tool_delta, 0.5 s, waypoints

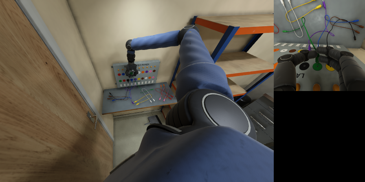R -62 653 852, -3 99 12, -99 -1 -16, 0, tips 0 -17 161, 15 0 159, -15 8 162. Base. Head -44 46. Camera 912, 0 73 69, 100 0 0

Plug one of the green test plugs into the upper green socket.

R486501505500497500500t500512493i500495497m500488494 B500500500
